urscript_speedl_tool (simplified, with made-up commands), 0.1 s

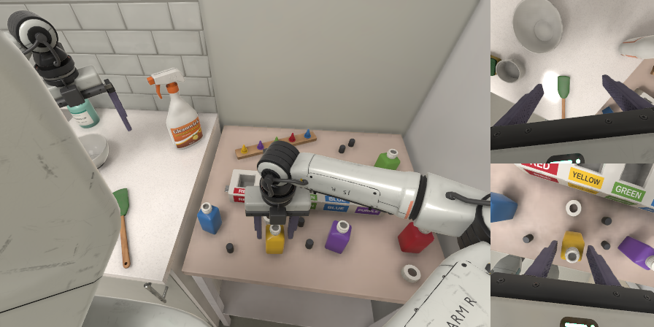R 39 599 290, 0 100 -1, 100 0 -3, 64. L -397 440 491, 0 100 0, 84 0 55, 128. Base. Camera 1538, -4 76 65, 100 6 0

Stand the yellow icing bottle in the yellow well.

right: speedl(in_tool([0.001, 0.002, 0.012, 0.00, 0.00, 0.00]), a=5)
right: rq_move(127)
left: speedl(in_tool([0.000, 0.000, 0.000, 0.00, 0.00, 0.00]), a=5)
left: rq_move(0)
set_base([0.000, 0.000, 0.00])
